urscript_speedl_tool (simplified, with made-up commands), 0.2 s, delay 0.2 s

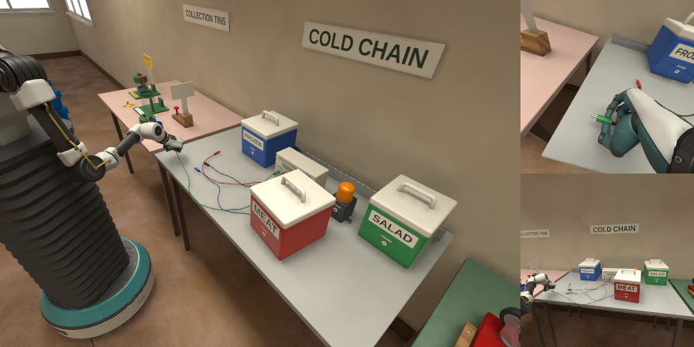R -421 726 1157, -23 93 30, 83 2 55, 2, tips 18 33 106, 20 55 108, 6 45 63, -10 42 56, -22 42 51. Base. Camera 771, 2 60 80, 100 -4 0

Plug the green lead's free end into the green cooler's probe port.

speedl(in_tool([0.122, 0.122, -0.007, -0.18, 0.14, 1.02]), a=5)
rq_move(255)
set_thumb([0.000, 0.007, -0.003])
set_index([-0.001, -0.010, -0.003])
set_middle([0.000, 0.000, 0.000])
set_ring([0.000, 0.000, 0.000])
set_little([0.000, 0.000, 0.000])
set_base([0.000, 0.000, 0.00])
